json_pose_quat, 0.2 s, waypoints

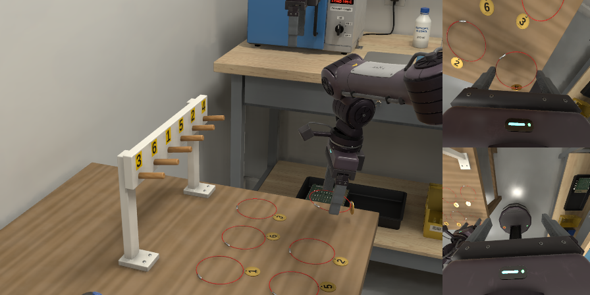R 509 -59 336, 0 0 -100, 0 -100 0, 110. L 373 232 59, 13 1 -99, 24 -97 2, 90. Camera 307 1376 667, 24 -88 -40, -96 -27 0
{"right": {"position": [0.509, -0.059, 0.336], "rotation": [0.001, 1.000, 0.000, 0.000], "gripper": 0.110}, "left": {"position": [0.373, 0.232, 0.059], "rotation": [0.004, 0.991, 0.119, 0.067], "gripper": 0.090}}

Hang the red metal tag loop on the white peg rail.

{"right": {"rotation": [0.000, 1.000, 0.000, 0.000]}, "left": {"position": [0.379, 0.231, 0.075], "rotation": [0.004, 0.988, 0.112, 0.104], "gripper": 0.088}}
